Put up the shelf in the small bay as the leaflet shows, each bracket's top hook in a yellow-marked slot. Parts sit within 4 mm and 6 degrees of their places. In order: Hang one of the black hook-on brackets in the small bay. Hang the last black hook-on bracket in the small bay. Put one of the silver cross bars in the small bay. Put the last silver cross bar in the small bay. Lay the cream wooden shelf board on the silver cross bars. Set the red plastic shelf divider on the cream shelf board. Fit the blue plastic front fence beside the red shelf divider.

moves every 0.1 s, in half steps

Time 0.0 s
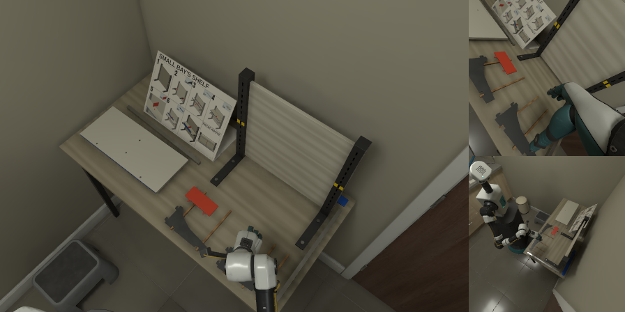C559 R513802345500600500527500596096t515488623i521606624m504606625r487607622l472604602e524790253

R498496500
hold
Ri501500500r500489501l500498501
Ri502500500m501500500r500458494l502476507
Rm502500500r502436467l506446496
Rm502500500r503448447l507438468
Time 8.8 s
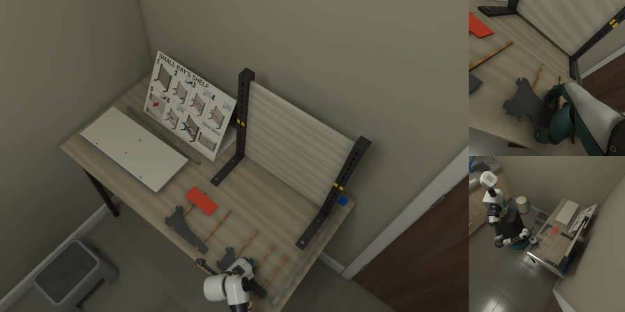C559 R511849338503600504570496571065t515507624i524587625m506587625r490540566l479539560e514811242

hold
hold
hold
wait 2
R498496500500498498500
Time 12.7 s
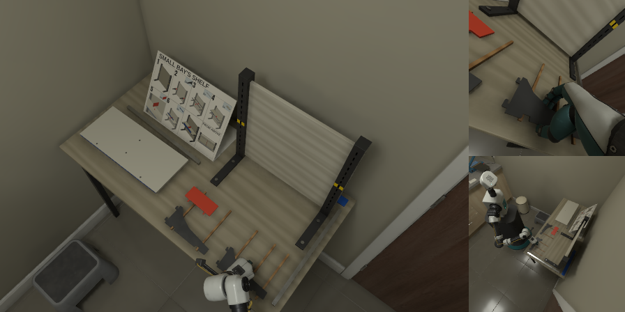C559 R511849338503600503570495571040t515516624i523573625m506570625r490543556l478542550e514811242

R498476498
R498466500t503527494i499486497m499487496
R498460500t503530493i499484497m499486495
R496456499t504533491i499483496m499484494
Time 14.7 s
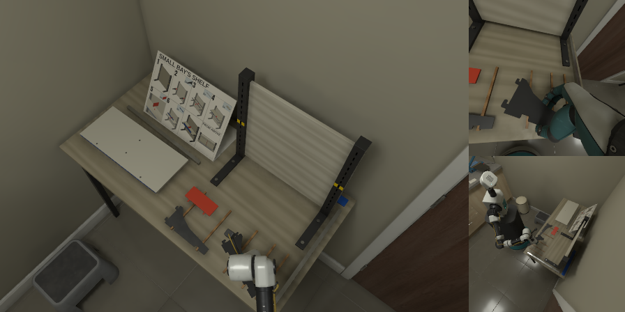C559 R512825342457590509584536541039t516516624i524573626m506569625r490543556l478542550e523797252

R503464506499530538500
R503462506499528536500
R503462508499528536500
R503462508499528538500
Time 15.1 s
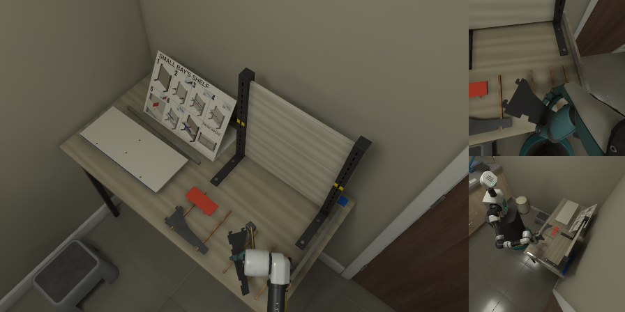C559 R512818344438576519578558524039t516516624i524573626m506569625r490543556l478542550e524794254

R503462508499528538500
R503462508497530539500
R501464506497528539500
R501464506497528539500
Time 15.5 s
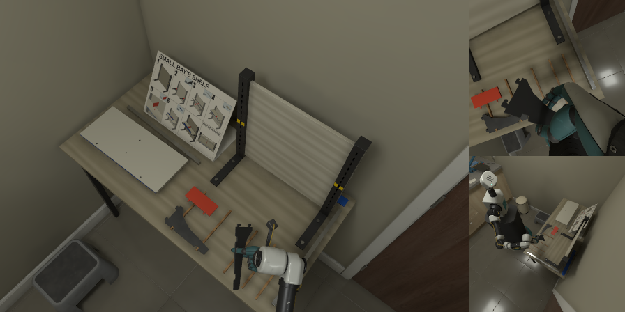C559 R512811347424557532562578508039t516516624i524573626m506569625r490543556l478542550e525792255

R501464508497528539500
R501462508497528539500
R501462508497526539500
R501462508497526539500
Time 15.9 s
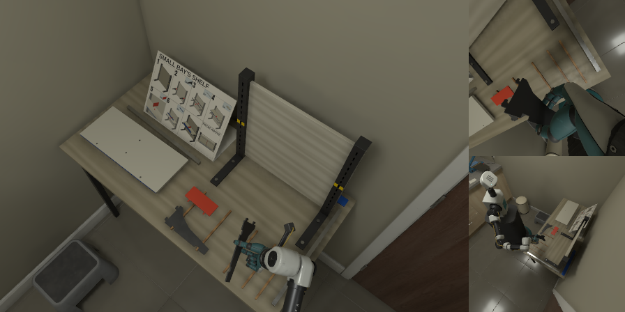C559 R513803349419537546539592496039t516516624i524573626m506569625r490543556l478542550e526791255

R501462510495526539500
R499462510495526539500
R499464510495526539500
R499466508497524537500
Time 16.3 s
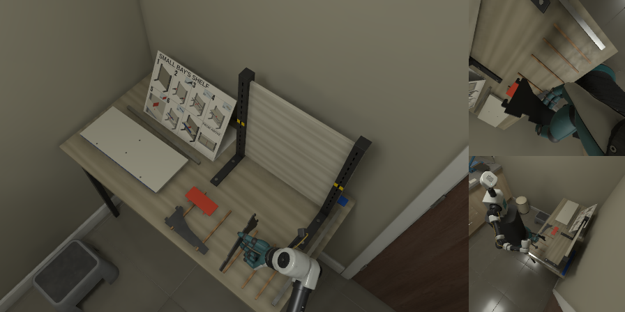C559 R513796352421517560512599488039t516517624i524573626m506569625r490543556l478542550e526790255

R499470506496518531500
R499476506497514523500
hold
hold
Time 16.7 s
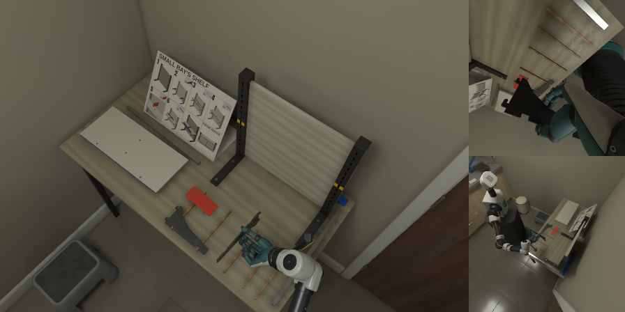C559 R514792354426506567494599485039t516517624i524573626m506569625r490543556l478542550e526791255

hold
hold
hold
R498494496
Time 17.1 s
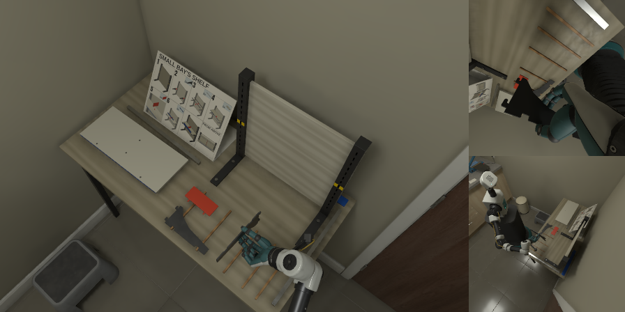C559 R514792354426505567494599485039t516517624i524573626m506569625r490543556l478542550e526791255

hold
R496494497
hold
hold
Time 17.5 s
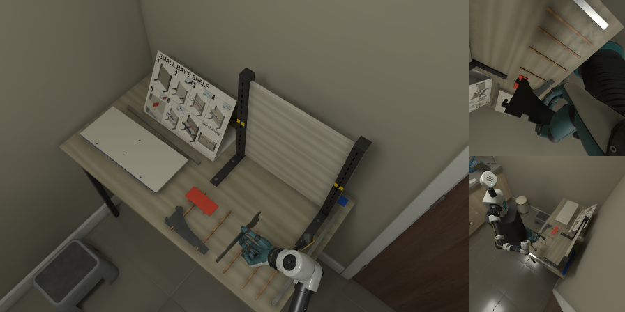C559 R514791354426506567494599485039t516517624i524573626m506569625r490543556l478542550e526790255

hold
B501497500
B505489500
B510477500
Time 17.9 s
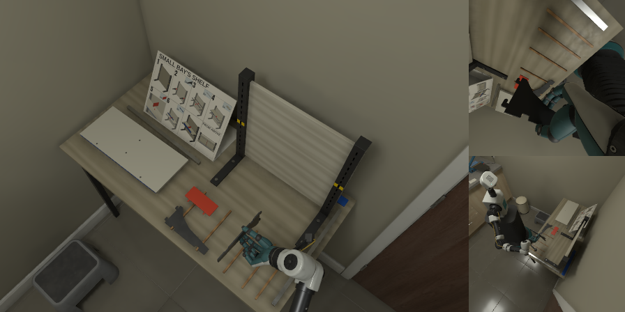C559 R515791354426506567494599485039t516517624i524573626m506569625r490543556l478542550e528791255

B514464500
R508502501500500502500 B518454500
B522446500
B524443499
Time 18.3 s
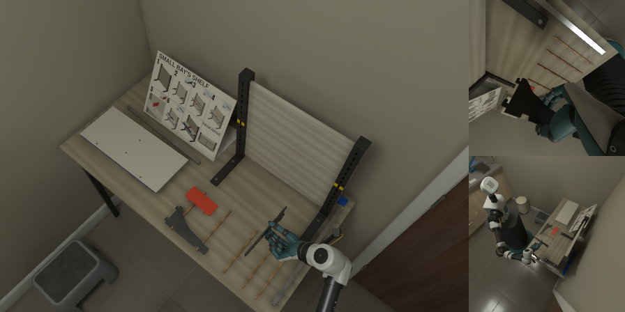C559 R539792359426505568493599486039t516517624i524573626m506569625r490543556l478542550e547790259

B524441499
B524442500
B522447500
B519453500
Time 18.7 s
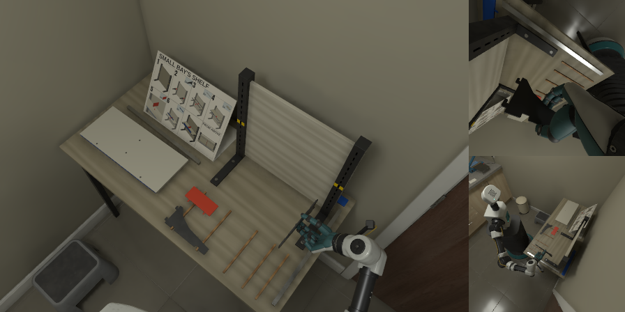C559 R564792365426505568493599485039t516517624i524573626m506569625r490543556l478542550e572790265

B515462500
B511473500
B506486500
hold
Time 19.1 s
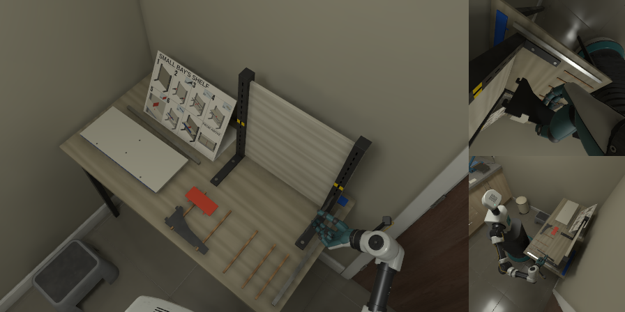C559 R574792368426505567493599485039t516517624i524573626m506569625r490543556l478542550e586790268

hold
hold
hold
hold
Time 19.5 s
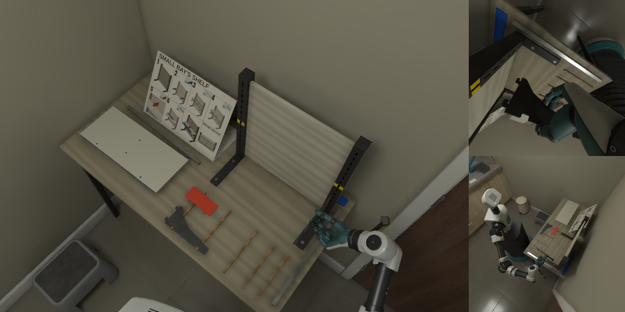C559 R573791368426505568494599486039t516517624i524573626m506569625r490543556l478542550e585790268

hold
hold
hold
hold
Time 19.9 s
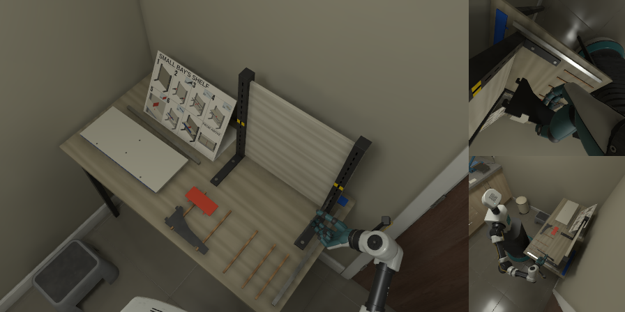C559 R574792368426505567494599486039t516517624i524573626m506569625r490543556l478542550e585790269

hold
hold
R512498513500498500500
R522502528500496500500
R525502537500496500500
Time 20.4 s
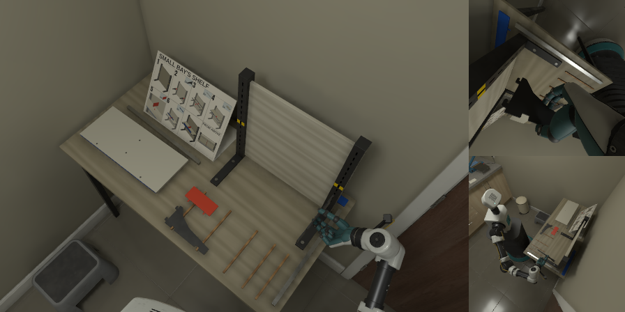C559 R576792370426505567494599485039t516517624i524573626m506569625r490543556l478542550e584792274

R520502532500496500500
R512498519
Rt502532491i498482495m499485495
hold
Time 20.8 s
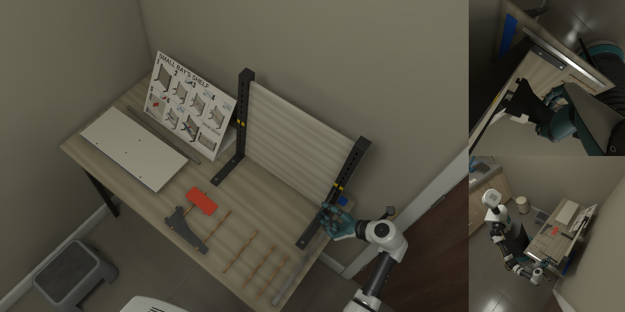C559 R579793375424505565494599485039t516517624i524573626m506569625r490543556l478542550e581792282

hold
hold
R498496500
R500496504
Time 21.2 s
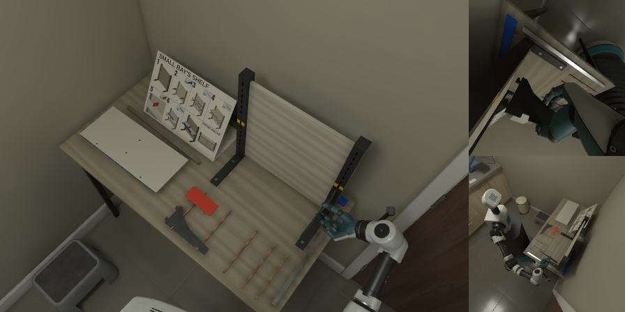C559 R579793375424505565494599485039t516517624i524573626m506570626r490543556l478542550e581792282

R503496506500500498500
R505494507
R505494507
R503496506
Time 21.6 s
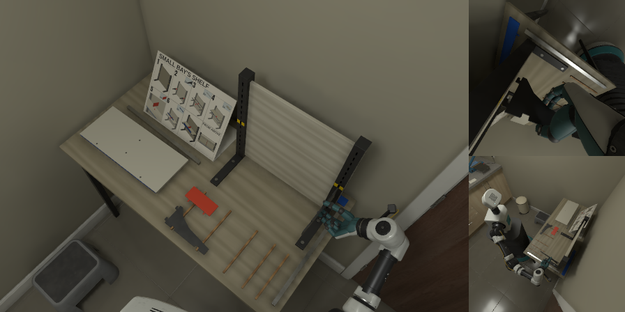C559 R581793377424506565494599485039t516517624i524573626m506570626r490543556l478542550e581792284

R503496506
R505494505
R505494505
R498496498
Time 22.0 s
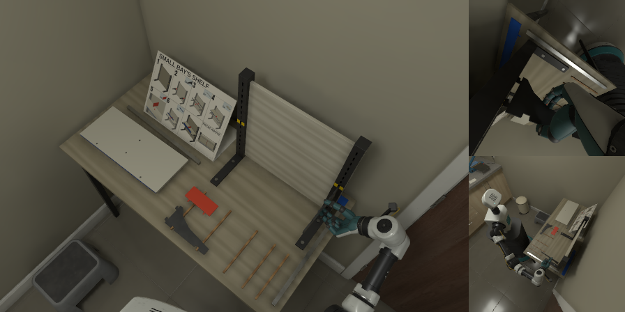C559 R582793378424506565494599485039t515517624i524573626m506570626r490543556l478542550e580791287

R496496497
hold
hold
hold
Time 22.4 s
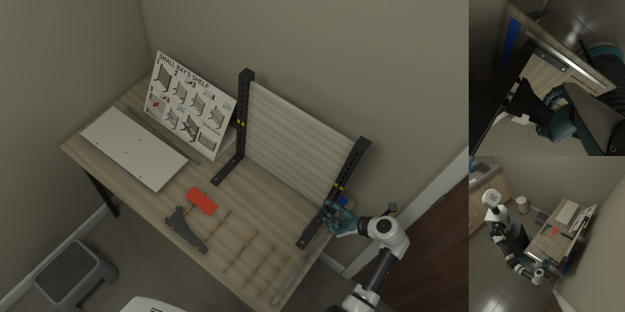C559 R581793378424506565494599485039t515517624i524573626m506570626r490543556l478542550e580791286

hold
R493494493
R490494487
R491496489
hold
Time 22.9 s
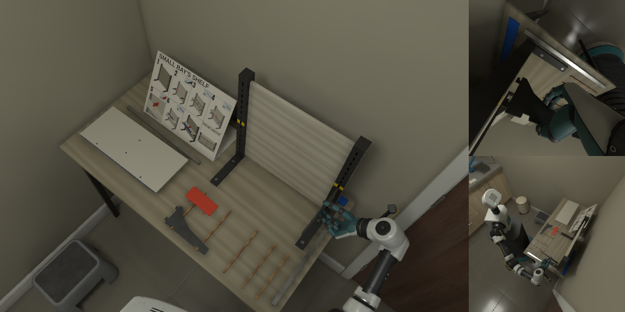C559 R581793376424506565494599485039t515517624i524573626m506570626r490543556l478542550e581792284

hold
hold
R498494498500498500500
R500494500500494502500
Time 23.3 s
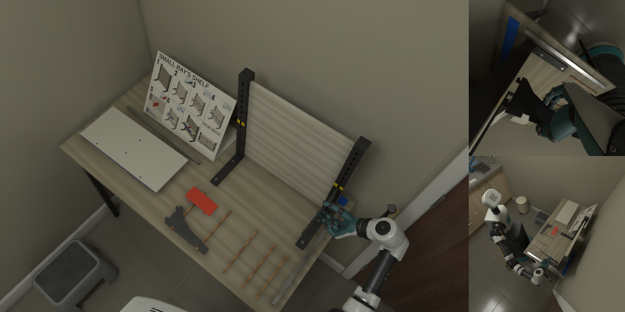C559 R581793376424506565494599485039t515517624i524573626m506570626r490543556l478542550e581792284

R500494502500492502500
hold
R498494500
R500494502
